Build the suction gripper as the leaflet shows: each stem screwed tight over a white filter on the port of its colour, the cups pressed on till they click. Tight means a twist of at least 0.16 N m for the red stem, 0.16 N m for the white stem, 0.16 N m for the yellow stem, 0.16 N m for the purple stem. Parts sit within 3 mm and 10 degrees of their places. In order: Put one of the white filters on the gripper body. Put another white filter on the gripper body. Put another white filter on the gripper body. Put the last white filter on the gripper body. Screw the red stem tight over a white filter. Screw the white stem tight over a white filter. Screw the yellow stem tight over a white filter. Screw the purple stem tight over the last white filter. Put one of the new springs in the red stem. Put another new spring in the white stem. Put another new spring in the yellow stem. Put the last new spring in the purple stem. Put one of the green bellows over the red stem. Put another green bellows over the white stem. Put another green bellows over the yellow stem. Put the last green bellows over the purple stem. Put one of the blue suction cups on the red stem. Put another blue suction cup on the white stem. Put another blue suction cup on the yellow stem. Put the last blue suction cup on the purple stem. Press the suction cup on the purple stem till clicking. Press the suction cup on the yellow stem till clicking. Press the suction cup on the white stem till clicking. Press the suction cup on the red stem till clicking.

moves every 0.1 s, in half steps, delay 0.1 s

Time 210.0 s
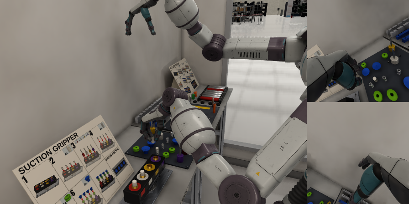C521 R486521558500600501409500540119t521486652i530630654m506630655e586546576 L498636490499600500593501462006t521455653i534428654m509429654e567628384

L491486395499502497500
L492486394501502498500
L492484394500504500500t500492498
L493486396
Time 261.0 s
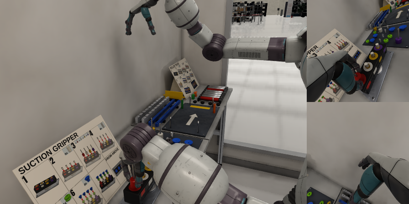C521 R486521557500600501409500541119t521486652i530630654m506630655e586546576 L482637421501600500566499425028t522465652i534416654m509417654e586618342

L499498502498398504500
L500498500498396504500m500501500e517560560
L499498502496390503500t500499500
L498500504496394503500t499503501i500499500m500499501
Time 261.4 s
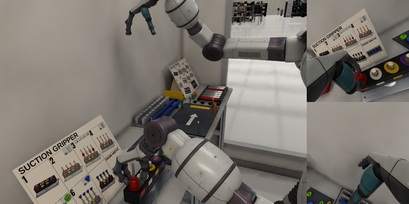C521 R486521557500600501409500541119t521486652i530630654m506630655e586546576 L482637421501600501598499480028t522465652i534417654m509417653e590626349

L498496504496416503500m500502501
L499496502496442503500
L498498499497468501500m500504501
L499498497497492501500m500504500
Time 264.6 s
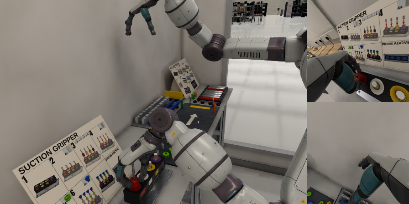C521 R486521558500600501409500541119t521486652i530630654m506630655e586546576 L481637421500600501593500537027t521466653i534416654m509420655e587636367

L498500499497500501500t503475492i498512497m499510495
Lt502481495i499507498m499508497
L497498501499502502500t502481495i499507499
L497498501500516500500t503479494i499509498m500508498
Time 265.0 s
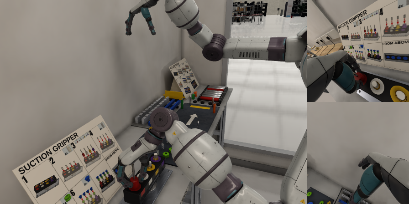C521 R486521558500600501409500541119t521486652i530630654m506630655e586546576 L482637421500600500593500536022t521463653i533419654m508422653e587635367

L498500499500536500500t503476492i499510497m500509496
L498500499502568501500t503473490i499512496m500511495
L498500499502596501500t503473491
L498500499503608499500
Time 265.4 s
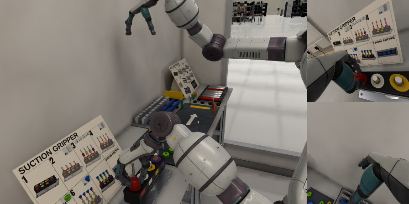C521 R486521557500600501409500540119t521486652i530630654m506630655e586546576 L482637421500600499600500501021t521463653i534419654m508422653e589632359

L498500499504608500500
L500500500504606500500e484440441
L500500500505602498500
L499500502505600498500
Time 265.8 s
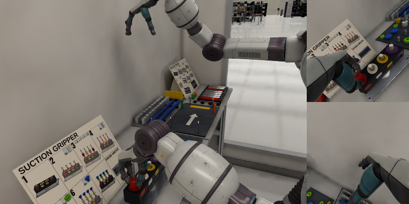C521 R486521557500600501409500541119t521486652i530630654m506630655e586546576 L481637421499600498572499431021t521462653i534419654m508422654e588619342

L501500503505602498500
L502498501503596499500t502484495i498507498m500507497
L502498501501584498500t501497500i500501500m500501500
L502498501501554498500t501501500i500499500m500499500
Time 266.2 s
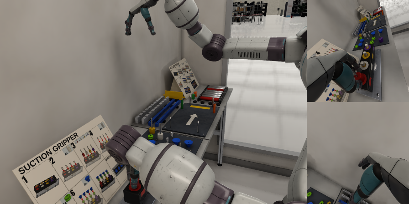C521 R486521557500600501409500541119t521486652i530630654m506630655e586546576 L481637421499600500510500400022t520462652i534419654m508421654e577610342

L504498502501504498500
L504500500499454497500t500500499i500499500m500499500
L504500500498420499500t501500500i500499500m500499500e560534478
L503500499499402502500t501500500m500499500e571552491
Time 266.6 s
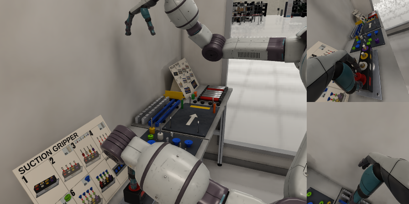C521 R486521558500600501409500540119t521486652i530630654m506630655e586546576 L481637421500600500516500401026t520465653i534418654m508419654e575609343

L500500500499398502500t501500500
L498498499499398502500i500501500m500500499e554546504
L498498499499398502500
L499500502498396504500e527560545
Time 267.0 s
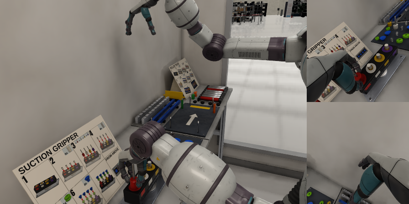C521 R486521558500600501409500541119t521486652i530630654m506630655e586546576 L481637421501600500577499436027t521465653i534417654m508418654e587618342

L499498502498392504500i500501500m500501500
L499498502496388503500t500502500i499499500m501498501
L497494501496402503500m501501501
L497494501496426503500m501503501
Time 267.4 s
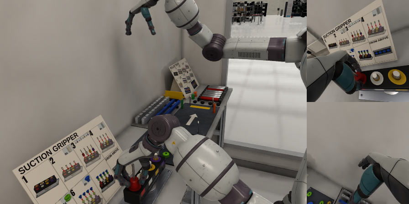C521 R486520558500600501409500541119t521486652i530630654m506630655e586546576 L481637421501600501599499515029t521467653i534417654m509417654e589633360

L500498500496452503500i500499500m500504500
L498498499496476503500m500505500
L499498497497502501500t501495500i500501500m499503499
L499498497497526501500t502484497i499507499m499507497
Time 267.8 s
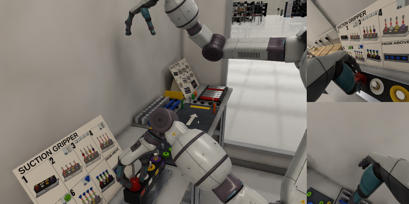C521 R486521558500600501409500540119t521486652i530630654m506630655e586546576 L481637421500600500594500533028t521467653i534416654m509421655e587635365

L501500498499556502500t502480495i499509498m499509496
L499500497502588501500t501485496i499506499m500507497
L499498497503606499500t500484495i499506498m500508496
L499498497504608500500t500481494i499507498m500510496
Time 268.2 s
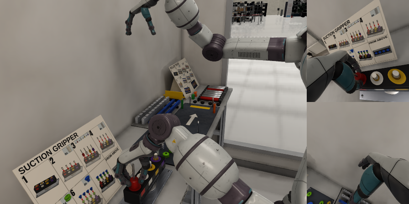C521 R486521558500600501409500540119t521486652i530630654m506630655e586546576 L482637421500600498599500487022t522463653i533419654m509421654e589630355

L499498497506606501500t501477492i499510497m500512495e491438436
L499498497506602501500t501476492m499513495
L498498499504600500500t500477492e461454483
L500498500503600499500e444450497
